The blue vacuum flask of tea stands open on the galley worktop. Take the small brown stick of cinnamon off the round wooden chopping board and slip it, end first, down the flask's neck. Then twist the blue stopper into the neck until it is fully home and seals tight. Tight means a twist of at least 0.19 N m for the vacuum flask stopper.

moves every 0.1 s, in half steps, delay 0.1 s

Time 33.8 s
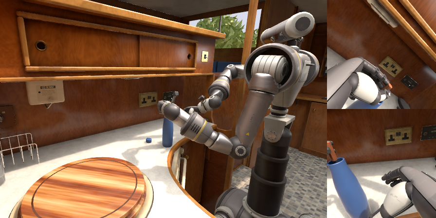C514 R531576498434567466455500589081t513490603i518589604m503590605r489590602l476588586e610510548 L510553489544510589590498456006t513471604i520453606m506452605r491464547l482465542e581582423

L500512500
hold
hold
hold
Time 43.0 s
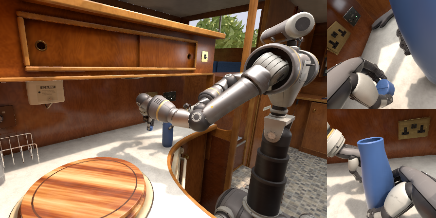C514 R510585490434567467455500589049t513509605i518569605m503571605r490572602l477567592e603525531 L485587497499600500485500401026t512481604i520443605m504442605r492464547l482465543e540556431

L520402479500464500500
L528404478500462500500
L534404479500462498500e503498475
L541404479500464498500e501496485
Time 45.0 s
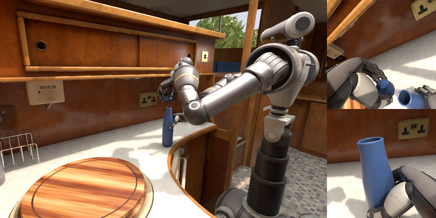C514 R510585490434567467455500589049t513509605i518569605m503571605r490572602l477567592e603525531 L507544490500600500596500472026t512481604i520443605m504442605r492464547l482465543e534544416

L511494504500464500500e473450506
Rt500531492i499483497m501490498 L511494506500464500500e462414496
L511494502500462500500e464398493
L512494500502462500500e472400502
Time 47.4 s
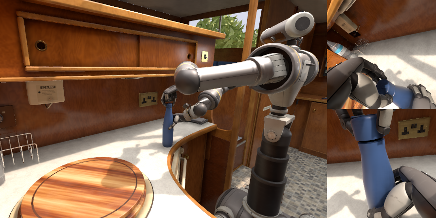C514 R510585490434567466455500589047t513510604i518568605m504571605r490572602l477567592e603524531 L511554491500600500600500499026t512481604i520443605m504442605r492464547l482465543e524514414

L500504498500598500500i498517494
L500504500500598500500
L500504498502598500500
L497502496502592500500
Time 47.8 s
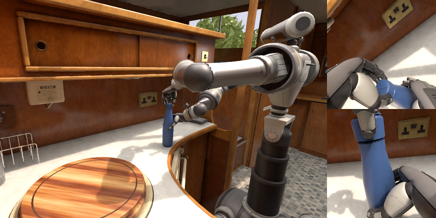C514 R510585490434567467455500589047t513510604i518568605m504571605r490572602l477567592e603525531 L511554491500600499573500432026t512481604i520443605m504442605r492464547l482465543e529510397

L498502498502584500500
L498502500502582500500
L498502498500580500500
L496502499500580500500
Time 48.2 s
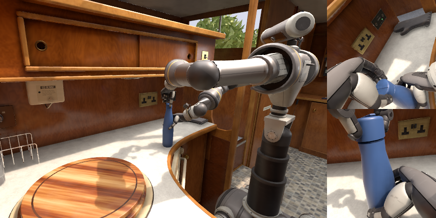C514 R510585490434567467455500589047t513510604i518568605m504571605r490572602l477567592e603525531 L511554491500600500517500401026t512481604i520443605m504442605r492464547l482465543e532507392

L496502501500586500500e483508534
L498502500500592500500
L498502500500596500500
L498502500502590500500t501475492i498513496m500513496
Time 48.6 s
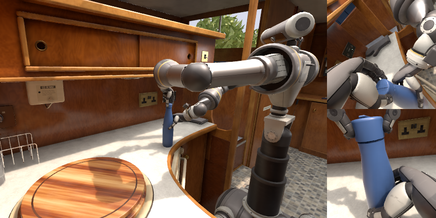C514 R510585490434567467455500589047t513510604i518568605m504571605r490572602l477567592e603525531 L511554491500600500453500412026t512481604i520443605m504442605r492464547l482465543e528509399

L498502500502556500500t500491498i499504499m500504499
L498502500500520500500t500501500i500499500m500500499
Lm500500499
Lt499501500m500499500
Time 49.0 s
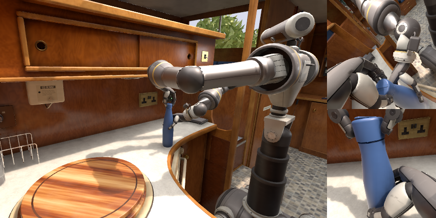C514 R510585490434567467455500589047t513510604i518568605m504571605r490572602l477567592e603525531 L511554491500600501426501433029t513482604i520441605m504441605r492464547l482465543e525512408

Li500500499
Lt499503500i500498500m500498500
Lt500507500i500494500m500494500r500500501l500501502
L500500500t500508499i499489500m501489499r500501503l500501503
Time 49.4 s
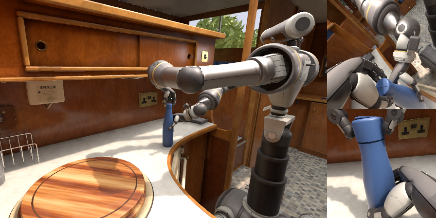C514 R510585490434567467455500589047t513510604i518568605m504571605r490572602l477567592e603525531 L511554491500600501426501433033t512484604i521439605m504439605r492464547l482465543e525512408

Lt501506500m501492500r500503504l501502504
Lt501502500i500496500m501497500r500501505l501501504
Li500501500l500500503
L500500500500494500500r500500502l500500503
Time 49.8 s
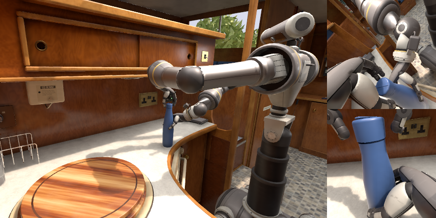C514 R510585490434567467455500589047t513510604i518568605m504571605r490572602l477567592e603525531 L511554491500600501426501433048t513491604i520430605m505430605r492466552l482467547e525512408

L500500500500456500500m500501500r500500502
Rt502530493i499486498m501491499r500495499 L500500500498418500500
L502500498500408500500r500500502
L500500500502410500500
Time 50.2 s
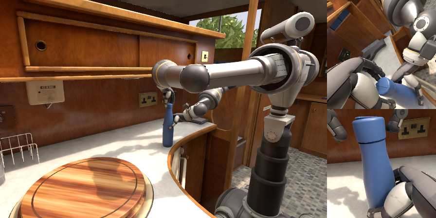C514 R510585490434567467455500589047t513510604i518568605m504571605r489572602l477567592e603525531 L511554491500600500459499409046t513490604i520431605m505431605r492466554l482467550e527511401

L500500502500414500500
L502500502500418498500
L500500500502420498500
L500500500500420500500
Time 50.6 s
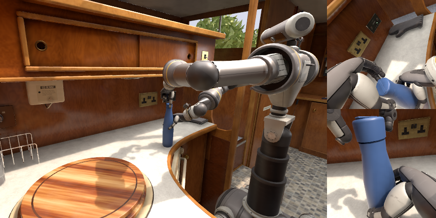C514 R510585490434567467455500589047t513510604i518567605m504571605r489572602l477567592e603525531 L511554491500600500523500403046t513490604i520431605m505431605r492466555l482467550e531508392

L500500500500418500500e493502516
L498500502500412500500
L498500500500402500500
L500500500500396500500e472520571
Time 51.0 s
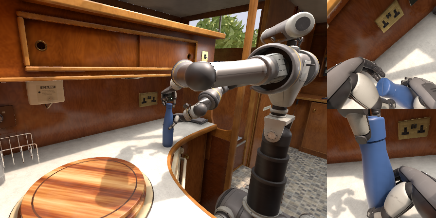C514 R510585490434567467455500589047t513510604i518567605m504571605r489572602l477567592e603525531 L511555491500600500577500437046t513490604i520431605m505431605r492466555l482467550e530508395

L500498502500396500500
L498498502498396500500
L498502500498394498500
L500502500498418500500e486510572
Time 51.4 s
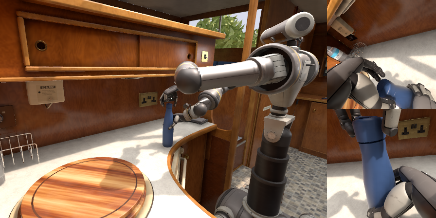C514 R510585490434567467455500589047t513510604i518567605m504571605r489572602l477567592e603525531 L511554491500600501599500511046t513490604i520431605m505431605r492466555l482467550e524514411

L502500500498462500500
hold
hold
L500502500t500496500i500504500m500504500
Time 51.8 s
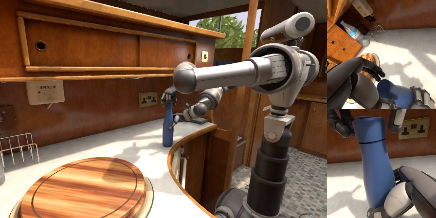C514 R510585490434567467455500589047t513510604i518567605m504571605r489572602l477567592e603525531 L511554491500600501593500537046t513490604i520431605m505431605r492466555l482467550e523515421

Lt500493500i500507500m500507500
Lt500490500i500510500m500510500
Lt500489500i500511500m500511500
Lt500492500i500511500m500511500
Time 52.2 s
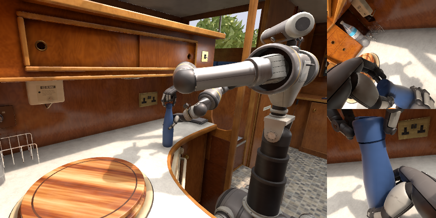C514 R510585490434567467455500589047t513510604i518567605m504571605r489572602l477567592e603525531 L511554491500600500593500537031t513484604i520439605m505440605r492466555l482467550e523515421

Lt500496499i500501500m500502499
Lt501482495i499505498m500506496r500500498l500500499
Lt503470489i498510496m500511494l501500498
L500500500500522500500t503468488i498514495m499513494r500500497
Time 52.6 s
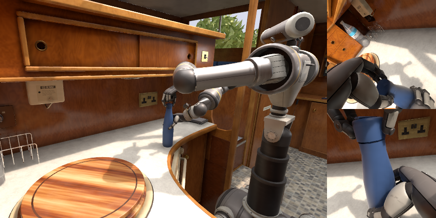C514 R510585490434567467455500589047t514510604i518567605m504571605r489572602l477567592e603525531 L511554491500600500593500537028t513482604i520442605m505442605r492466554l482467549e523515421

L500500500500564500500t503468488i498517495m499516494l501500498
L500500498500592500500r500500498l500500498
L500500498500602500500r500500498
L500500500500604500500r500500498l500500498
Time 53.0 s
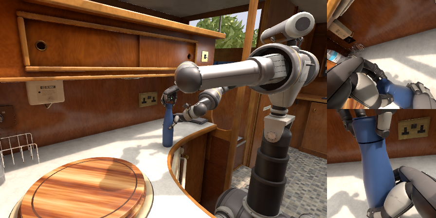C514 R510585490434567467455499589047t514510604i518567605m504571605r489572602l477567592e603525531 L511554491500600500599500487026t514481604i521442605m504443605r492466552l482467547e524513411

L500500500502604500500
Rt500530493i498486498m500490499r501494500 L500500498502598500500r500500498l500499498
L500500498502588500500
L498500500502584500500
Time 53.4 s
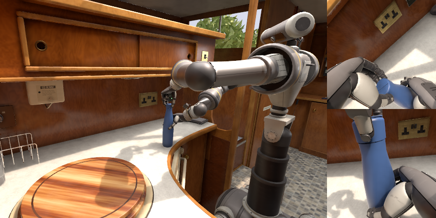C514 R510585490434567467455499589047t514510604i518567605m504571605r489571602l477567592e603525531 L511555491500600499563499422026t514481604i521442605m504443605r492467549l482466545e530508395

L498500500502582500500t501468488r500499499l500499499
L498500498502580500500
L498500500502564500500
L498500500502532500500
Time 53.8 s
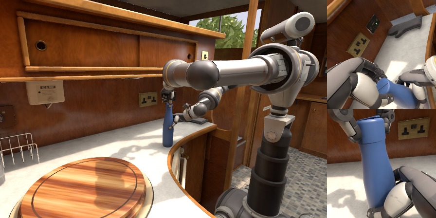C514 R510585490434567467455499589047t514510604i517567605m504571605r489571602l477567592e603525531 L511555491500600500508500400026t514480604i521442605m504442605r492466548l482465544e531507392

L500500500r499499499e498494502
hold
hold
Lt498469487r500499499
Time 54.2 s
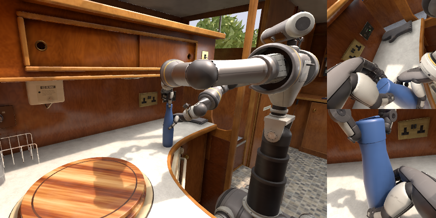C514 R510585490434567467455499589047t514510604i517567605m504571605r489571602l477567592e603525531 L511555491500600501500501400026t516480604i521442605m504443605r491465548l482465543e531507393

L500500500500508500500
L500500500500522500500
L498500502500532500500
L498500502500534500500
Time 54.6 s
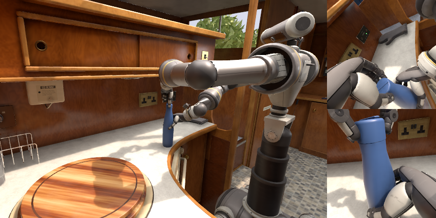C514 R510585490434567467455499589047t514510604i517567605m504571605r489571602l477567592e603525531 L511555491500600501490501401026t516480604i520441606m504443605r492464547l482465543e530507394

Rt499530492 L500500500500536500500t496470488i497518494l500500499
L502500500500536500500
L500500500500536500500
L500500500500536502500
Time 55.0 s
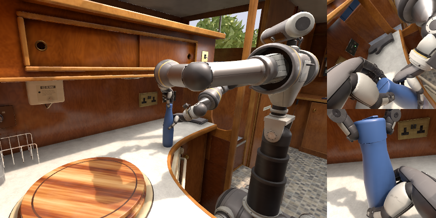C514 R510585490433567467455499589046t514510604i517566605m504572605r489571602l477567592e603525530 L511555491500600501464501407025t517480604i519441606m504443605r492464547l482465542e529509398

Rt497530492i500488498 L500500500500534502500t493470488
L500500500500536500500
L500500500500530500500t491470488
Rt497528493i500491499m500492499l501498500
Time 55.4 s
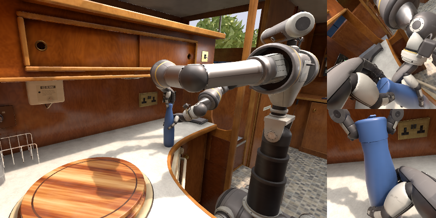C514 R510585490433567467455499589041t514512604i517564605m504569605r489572602l476567592e603525530 L511555491500600501441501419026t517480604i519441606m503443605r492464547l482465542e527510403

Rm500493499r501493500 L498500498498504500500
Rt496527493 Lt490470488
Rl501498500
hold
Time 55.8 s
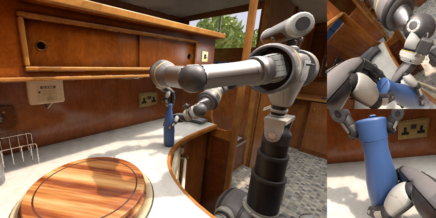C514 R510585490434567467455499589041t515513604i517564605m504569605r489572602l477567592e603525530 L511555491500600501439501421026t516480604i519440606m503443605r492464547l482465542e526511404

hold
Rt495527493l501498500 Lt490470487
L500502498500504500500
L500502498500514500500t489470487i499519494m502516493
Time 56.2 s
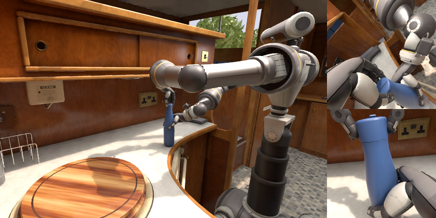C514 R510585490434567467455499589041t515513604i517564605m504569605r489572602l477567592e603525530 L511555491500600501439501421026t516480604i519440606m503443605r492464547l482465542e526511404

L500500500498528502500e492498522
L498500502498534502500
Rt494526492i500491498r502492500 L498500500498534500500
Rt494523493r501492499l502496500 L500502498498522500500t492471488m500516493
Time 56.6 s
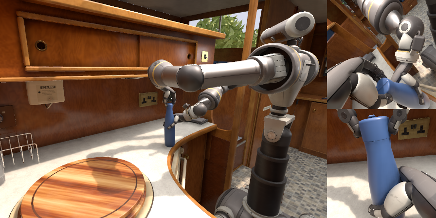C514 R510585489433567467455499589037t515516604i517562605m504568605r490571602l476568592e603525530 L511554492500600501424501434026t512480604i520441606m506441606r492464547l482465542e525511408

Rl503495500
Rm499493499 L497502496498504502500
Ri500495500l504495500
hold
